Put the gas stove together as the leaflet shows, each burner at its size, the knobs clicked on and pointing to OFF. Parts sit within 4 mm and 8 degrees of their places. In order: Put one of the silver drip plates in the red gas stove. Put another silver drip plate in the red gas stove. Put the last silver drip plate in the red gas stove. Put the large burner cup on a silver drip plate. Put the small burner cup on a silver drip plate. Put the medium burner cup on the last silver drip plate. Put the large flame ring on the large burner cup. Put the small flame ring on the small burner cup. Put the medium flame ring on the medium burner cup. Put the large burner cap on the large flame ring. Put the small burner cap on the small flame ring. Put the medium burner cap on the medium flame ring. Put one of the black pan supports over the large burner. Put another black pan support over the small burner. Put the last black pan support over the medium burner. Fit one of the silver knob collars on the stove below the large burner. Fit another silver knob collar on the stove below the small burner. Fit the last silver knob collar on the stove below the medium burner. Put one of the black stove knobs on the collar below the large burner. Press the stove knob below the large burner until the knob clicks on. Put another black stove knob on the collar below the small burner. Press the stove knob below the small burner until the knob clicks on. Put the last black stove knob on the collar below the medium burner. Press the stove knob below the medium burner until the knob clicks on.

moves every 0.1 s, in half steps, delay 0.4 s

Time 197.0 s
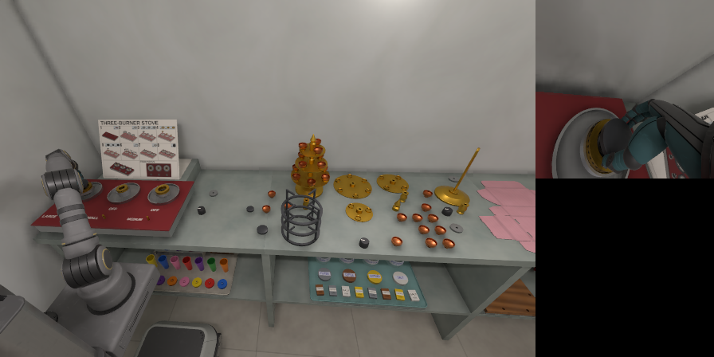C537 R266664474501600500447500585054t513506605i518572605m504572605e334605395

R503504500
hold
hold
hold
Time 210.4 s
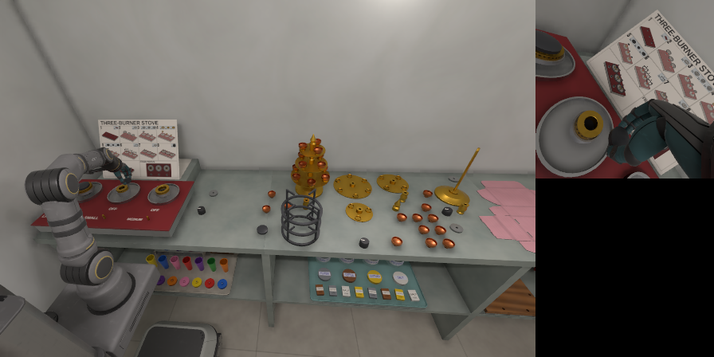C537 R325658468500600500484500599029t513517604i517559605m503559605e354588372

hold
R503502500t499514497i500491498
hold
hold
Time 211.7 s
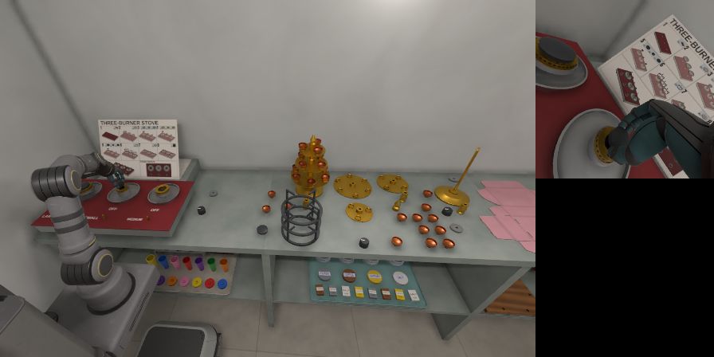C537 R316664469500600500483500599029t512517604i517559605m503560605e352589376

R500502500
R497506500
R497510500
R499512502
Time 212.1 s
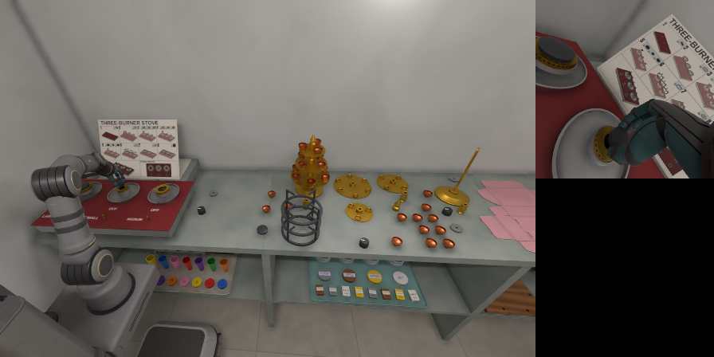C537 R316664469500600500483500599029t512517604i517559605m503560605e352589376

R502512501
R502512501
R503510500
R501508498
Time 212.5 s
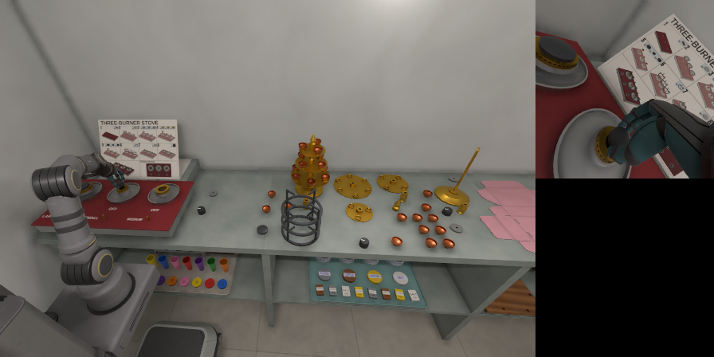C537 R316665469500600500483500599029t513517604i517559605m503559605e352590377

hold
R502504501
R502504501
hold
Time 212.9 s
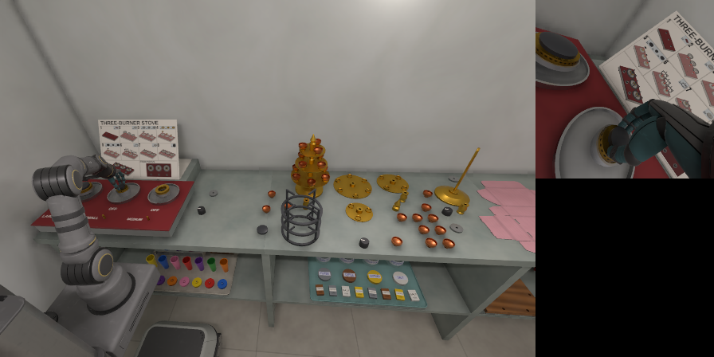C537 R316667469500600500483500599029t513517604i517559605m503559605e352590377

hold
R502506501t500507499i500495499m500497499
Rt501500500i500499500m500499500
Rt500499500i500501500m500501500
Rt500498500i500502500m500502500
R503502500t500499500i500503500m500503500
R502500501t500498500i500504500m500504500
R502490501t500493500i500512500m500511500
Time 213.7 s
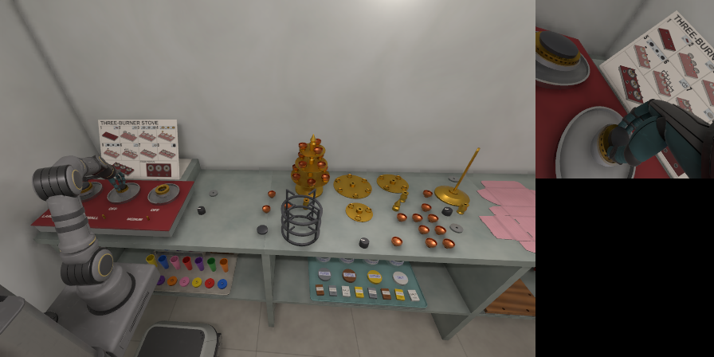C537 R316667469499600501483499599030t513516604i518559605m503559605e352590378

R503480500t500488500i500519500m501518500
R519468495t500489500i500516500
R539466489i500508500m501508500
R571472479500504500500i500501500m500501500
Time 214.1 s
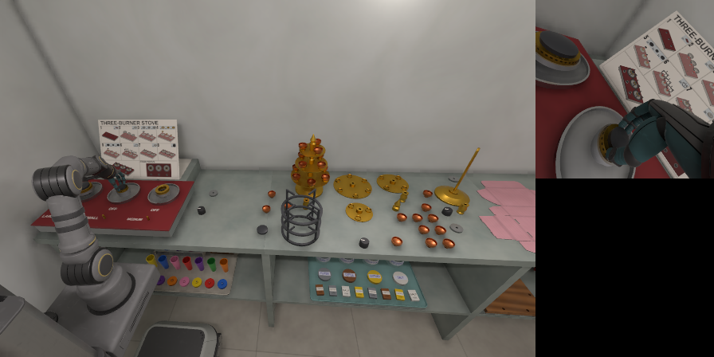C537 R316667469500600501483499599036t513514605i518561605m503562605e352590377

R598480472501508498500
R617490466500512500500i500499500
R625498465500516500500
R628504465500520500500
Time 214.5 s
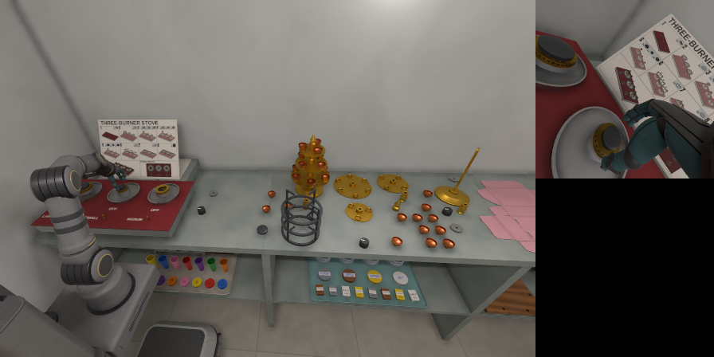C537 R318663469500600500483500599063t513503605i518578605m504578605e353589375

R626506464498524499500
R626508464498526499500
R626510464498526499500
R626512464500526500500
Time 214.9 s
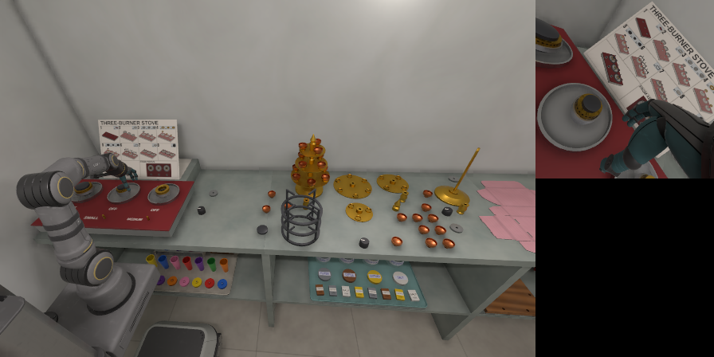C537 R337661463500600501489499599063t513501605i518577605m503577605e355586365

R626512464500528500500
R625514465500528500500
R625514465498526499500
R625514465498526499500
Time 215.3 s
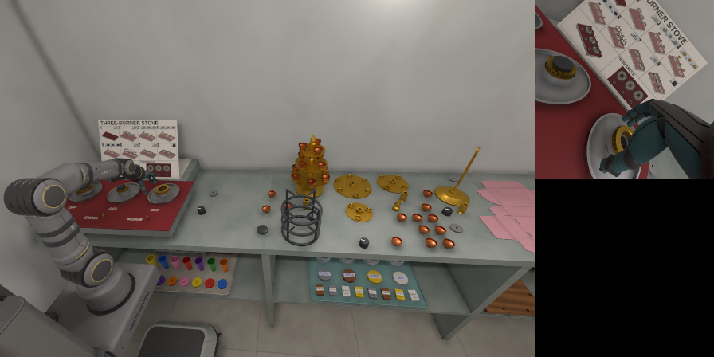C537 R360662457500600501505499600063t513501605i518577605m503577605e355585358

R626514464498526499500
R626514464500526500500
R625512465500526500500
R624514464498526499500
